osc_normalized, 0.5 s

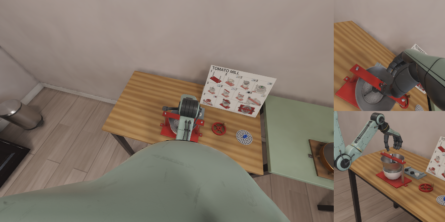R 527 18 249, 0 1 -100, 100 -2 0, 44, tips 20 24 149, 27 88 150, 5 88 150, -17 89 146. Camera 97 15 941, 51 11 -85, 22 -98 0

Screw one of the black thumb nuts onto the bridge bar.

[-0.001, 0.000, 0.033, 0.000, 0.000, 0.000, 0.13, -0.006, -0.052, 0.012, -0.006, 0.073, 0.013, 0.000, -0.058, -0.025, 0.006, -0.044, -0.019]
